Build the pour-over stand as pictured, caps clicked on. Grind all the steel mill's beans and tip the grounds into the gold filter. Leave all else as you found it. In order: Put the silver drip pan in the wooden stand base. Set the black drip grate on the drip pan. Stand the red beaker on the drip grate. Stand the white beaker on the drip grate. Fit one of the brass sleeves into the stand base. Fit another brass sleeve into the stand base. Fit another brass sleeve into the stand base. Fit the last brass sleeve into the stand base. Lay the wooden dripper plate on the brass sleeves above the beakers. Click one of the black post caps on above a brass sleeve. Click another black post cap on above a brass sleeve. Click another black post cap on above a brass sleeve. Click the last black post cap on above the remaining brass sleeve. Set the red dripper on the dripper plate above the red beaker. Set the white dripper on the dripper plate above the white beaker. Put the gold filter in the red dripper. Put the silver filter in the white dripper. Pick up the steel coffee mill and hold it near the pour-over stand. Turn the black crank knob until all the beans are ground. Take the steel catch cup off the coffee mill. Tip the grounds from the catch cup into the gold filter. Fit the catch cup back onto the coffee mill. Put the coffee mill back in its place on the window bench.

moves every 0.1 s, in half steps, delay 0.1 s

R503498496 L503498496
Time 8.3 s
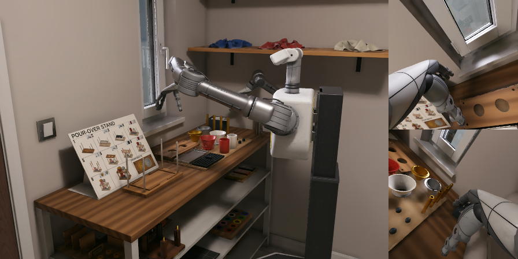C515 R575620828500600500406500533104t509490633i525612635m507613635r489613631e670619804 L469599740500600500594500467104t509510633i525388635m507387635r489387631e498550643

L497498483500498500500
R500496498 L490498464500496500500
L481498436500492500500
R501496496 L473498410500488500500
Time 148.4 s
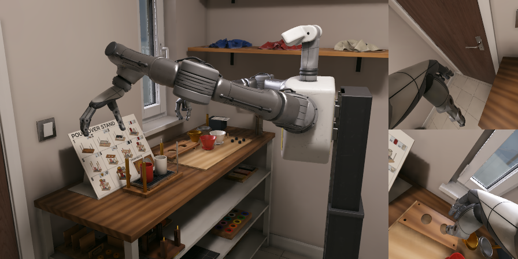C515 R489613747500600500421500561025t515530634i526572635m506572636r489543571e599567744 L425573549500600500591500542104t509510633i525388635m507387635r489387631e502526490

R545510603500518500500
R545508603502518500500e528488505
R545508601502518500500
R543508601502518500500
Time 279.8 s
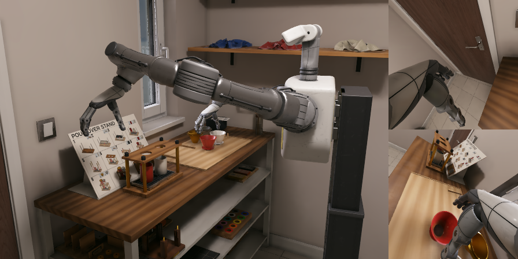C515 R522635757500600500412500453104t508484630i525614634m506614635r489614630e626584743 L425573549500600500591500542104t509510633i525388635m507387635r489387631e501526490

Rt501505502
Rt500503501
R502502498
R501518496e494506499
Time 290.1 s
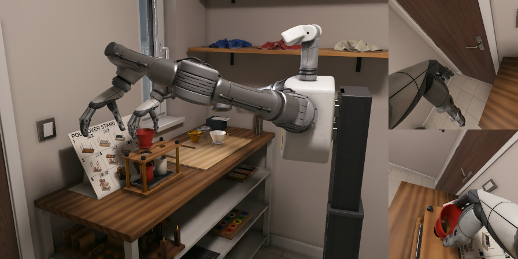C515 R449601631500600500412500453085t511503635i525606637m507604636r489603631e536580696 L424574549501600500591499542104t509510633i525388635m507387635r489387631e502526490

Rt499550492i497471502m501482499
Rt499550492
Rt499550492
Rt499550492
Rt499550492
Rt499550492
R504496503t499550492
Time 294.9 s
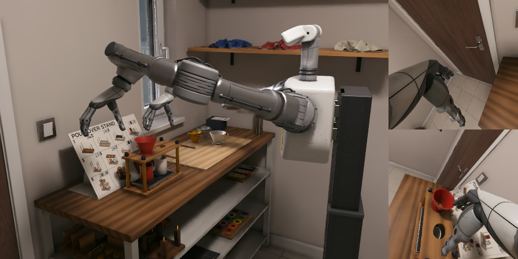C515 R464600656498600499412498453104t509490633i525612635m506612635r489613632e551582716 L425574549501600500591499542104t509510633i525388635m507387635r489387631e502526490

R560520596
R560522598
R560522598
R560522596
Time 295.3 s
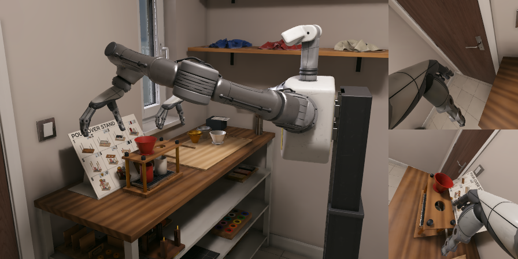C515 R478605679499600499412498453104t509490633i525612635m506612635r489613632e573585731 L425574549501600500591499542104t509510633i525388635m507387635r489387631e502526490

R560524596
R560524596
R561524594
R559524594
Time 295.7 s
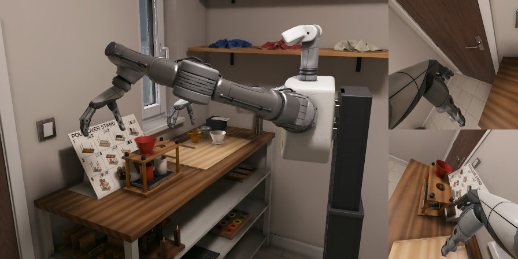C515 R490610699499600499412498453104t509490633i525612635m506612635r489613632e592585739 L425574549500600500591499542104t509510633i525388635m507387635r489387631e502526490

R559526594
R559526594
R559526594
R559526594502502498500
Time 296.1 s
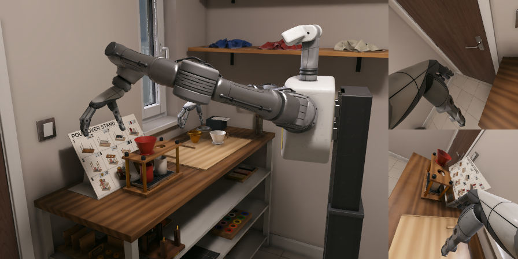C515 R502616719499600499412498453104t509490633i525612635m506612635r489613632e609582743 L425573549500600500591500542104t509510633i525388635m507387635r489387631e502526490

R559526594
R559524592500500498500
R559526592
R559526592
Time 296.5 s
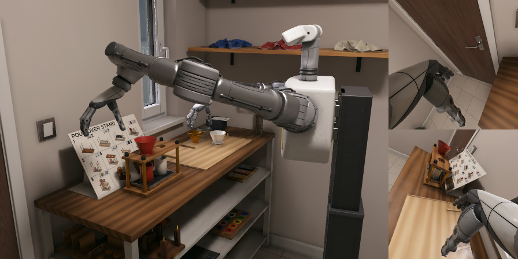C515 R514622739499600499411499453104t509490633i525612635m506612635r489613632e622578745 L425573549500600500591500542104t509510633i525388635m507387635r489387631e502526490

R559526592
R559526592
R559526592
R557524589502500498500
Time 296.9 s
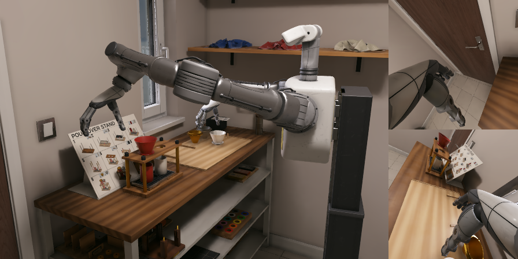C515 R526628759499600499411499454104t509490633i525612635m506612635r489613632e630577744 L425573549500600500591500542104t509510633i525388635m507387635r489387631e501526490

R555526589
R549522578e498500500
R540518562
R531510544
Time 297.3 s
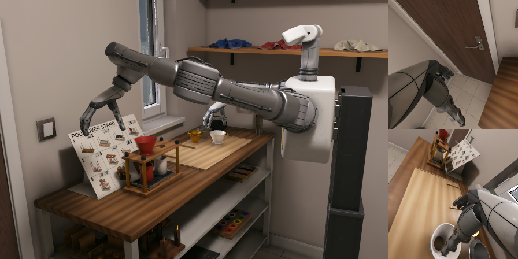C515 R536633776499600499411499454104t509490633i525612635m506612635r489613632e631577744 L425573549500600500591500542104t509510633i525388635m507387635r489387631e501526490

R519506528
R512502514
R507500505
R504500501
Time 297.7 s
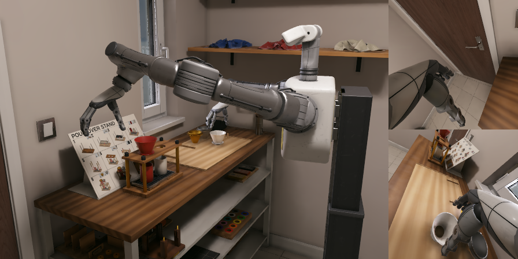C515 R538634780500600499411500453104t509490633i525612635m506612635r489613632e630578744 L425573549500600500591500542104t509510633i525388635m507387635r489387631e501526490

R502500498
R500500498
R500500498
hold
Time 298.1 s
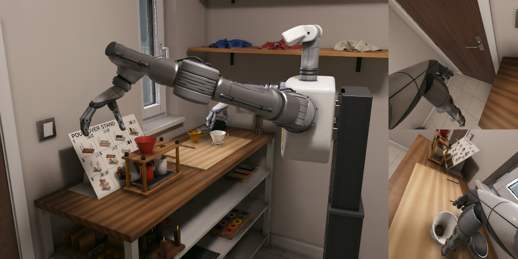C515 R539635780500600500411500454104t509490633i525612635m506612635r489613632e630579744 L425573549500600500591500542104t509510633i525388635m507387635r489387631e501526490

R503498496
hold
hold
hold
hold
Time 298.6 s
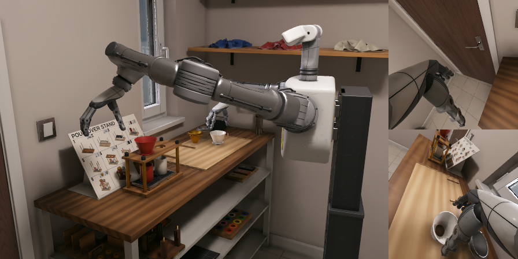C515 R539635780500600500411500454104t509490633i525612635m506612635r489613632e630579744 L425573549500600500591500542104t509510633i525388635m507387635r489387631e501526490

hold
R499498494
hold
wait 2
R498516498
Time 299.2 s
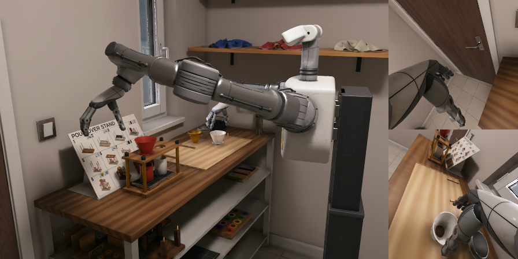C515 R538635780500600500411500454104t509490633i525612635m506612635r489613632e630579744 L425573549500600500591500542104t509510633i525388635m507387635r489387631e501526490

R496536499
R496546499
R498544498
R500532498
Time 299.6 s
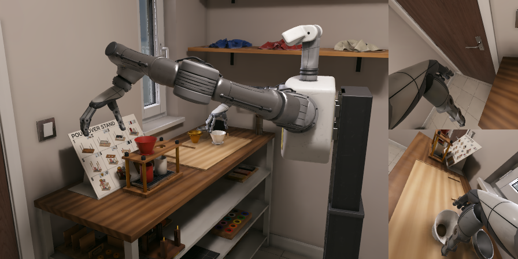C515 R537643780500600499411500454104t509490633i525612635m506612635r489613632e628584743 L425573549500600500591500542104t509510633i525388635m507387635r489387631e501526490

R502520498
R502508498
hold
hold
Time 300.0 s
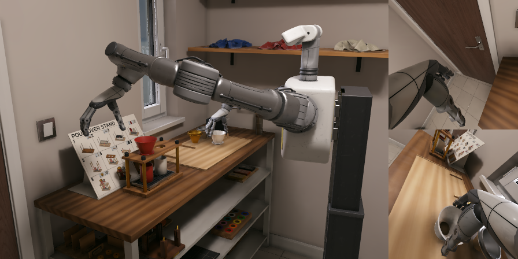C515 R537647780500600500411500454104t509490633i525612635m506612635r489613632e627586743 L425573549500600500591500542104t509510633i525388635m507387635r489387631e502526490

Rt500501500i500499500m500497500r499499500
Rt501505501i500495501m500494501r499495500
Rt501508500i500492500m500491500r500492500
Rt501506500i500491500m500495500r500490500
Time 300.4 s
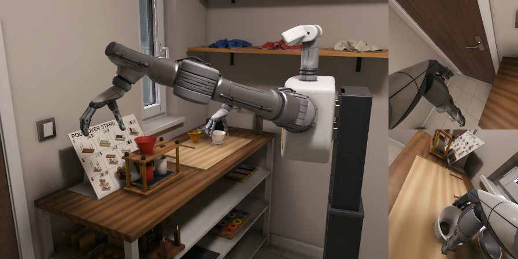C515 R537647780500600500411500454099t509493634i525608636m506608635r488609632e627586743 L425573549500600500591500542104t509510633i525388635m507387635r489387631e501526490

Rt500499500i500496500m500495500r500496500
Rt500500501i500501500m500499500r500496500
Rt501522501i499490501m500494500r500496500
Rt503544498i499478501m500489500
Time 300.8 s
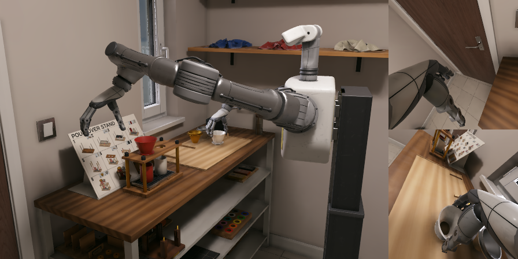C515 R537647780500600500411500454088t510498634i525602636m506603635r489601632e627586743 L425573549500600500591500542104t509510633i525388635m507387635r489387631e501526490

Rt504558490i498469499m500483499r500492500
Rt503553492i498469499m500482499r500491500
Rt502547493i498471499m500483499
Rt501542495i498475500m500484499
Rt501540496i498478500m500486499
R501492496t500534498i498482501m500488499r501493500
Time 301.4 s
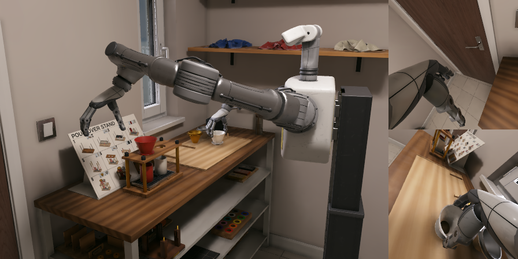C515 R537647780500600500411500454084t511501634i525600636m506602635r488600631e627586743 L425573549500600500591500542104t509510633i525388635m507387635r489387631e501526490

R501474496t500530499i499484501m500490500
R501454494t499527500i499486501m500491500r501494500
R493438483500502500500t499525500i499487501m500492500
R482430464500504500500t499524500
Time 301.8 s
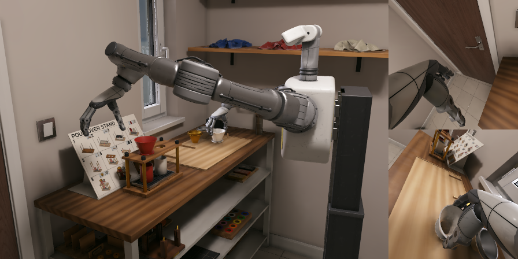C515 R537641780500600500411500454085t510500634i525600636m506602635r489600631e629582744 L425573550500600500591500542104t509510633i525388635m507387635r489387631e501526490

R466434439500506500500t499526500
R453440421500508500500t499525500e501470504
R449448410500510500500t499525500
R447454407500510500500t499524500
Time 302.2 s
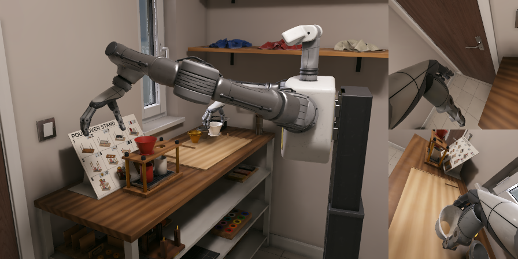C515 R529628767501600500409501458085t510500634i525600636m506602635r489600631e630575744 L425573549500600500591500542104t509510633i525388635m507387635r489387631e501526490

R446460405500510502500t499524500i498488501
R444462405500512502500t499524500
R444464403500512502500t498523500
R444464403500512502500t498523500i499488501
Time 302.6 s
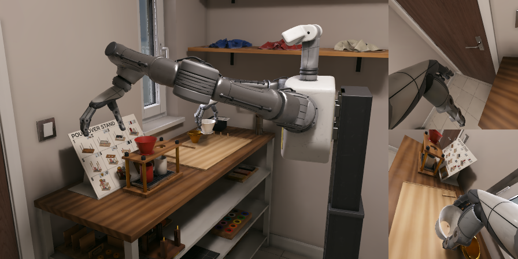C515 R519622750501600500406501465085t510500634i525601636m506602635r489600631e628574745 L425573549500600500591500542104t509510633i525388635m507387635r489387631e501526490

R444464403498512502500t498523500
R444466403498512502500t498523501m501493500
R444468403500512502500t498523501i499489501
R446470405500512500500t498523501
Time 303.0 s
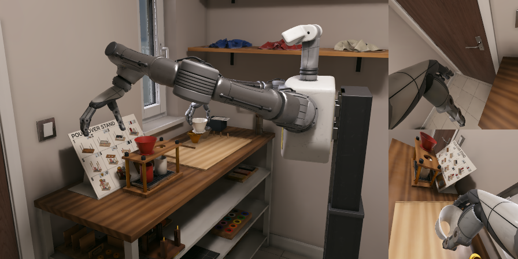C515 R505614727501600500403501474085t510500634i525600636m507602635r489600631e614578744 L425573549500600500591500542104t509510633i525388635m507387635r489387631e501526490

R446468405500514500500t498527500i498487501m500492500
R444468405500514502500t499532499i498484501m500491500
R444470403500512502500t499534499i498483501m500490500r501494500
R446472403500510502500t499533499
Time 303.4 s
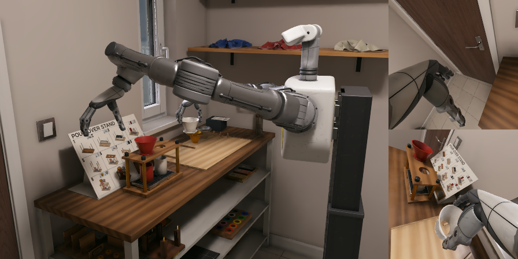C515 R493608707501600500401501484085t510500634i525600636m507602635r489600631e595582741 L425574549500600500591500542104t509510633i525388635m507387635r489387631e502526490

R446472403500512502500t498532499
R444472405500512502500t498532499i498484501
R444472405500510500500t498532499
R446474403500510500500t498531499
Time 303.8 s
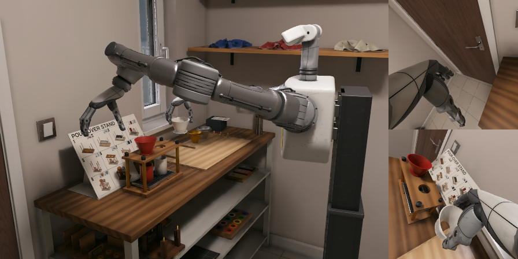C515 R482603689500600500400500492085t510500634i525600636m507602635r489600631e579584735 L425574549500600500591500542104t509510633i525388635m507387635r489387631e502526490

R446476403500510502500t498531499
R446478405500510502500t498531499
R447482409500508502500t498531499
R452486416500508502500t498531499i499485501m500491500
